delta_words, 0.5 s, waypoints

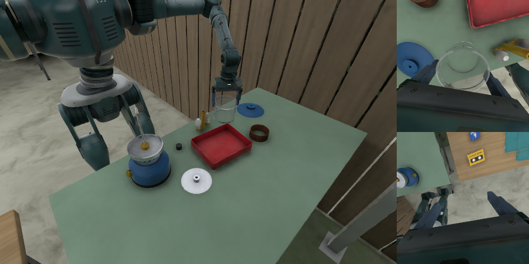R -552 116 230, 0 100 0, -76 0 -66, 110. L 126 478 773, -1 100 0, -99 0 -12, 104. Base. Camera 570, 0 65 76, 100 0 0

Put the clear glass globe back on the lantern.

R right 0 L left 10 up 78 near 12 tipaway 0 close 6
